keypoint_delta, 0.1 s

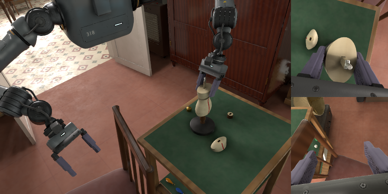R -268 590 424, 59 68 -43, -59 0 -81, 94. L 176 597 728, -34 89 -30, -68 0 74, 56. Base. Camera 820, -8 63 77, 99 12 0

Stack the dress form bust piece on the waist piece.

R500500500 L500507500508501491492500509 B500500500
